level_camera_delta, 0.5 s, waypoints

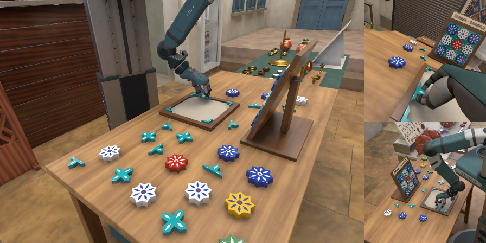R 76 363 858, 21 95 24, 78 -2 -63, 5, tips 16 33 124, 16 62 125, 6 44 69. Base. Camera 392, -2 49 87, 100 4 0

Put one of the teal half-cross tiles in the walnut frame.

R501506502500499500495t500503499i500497499m500500501 B500500500
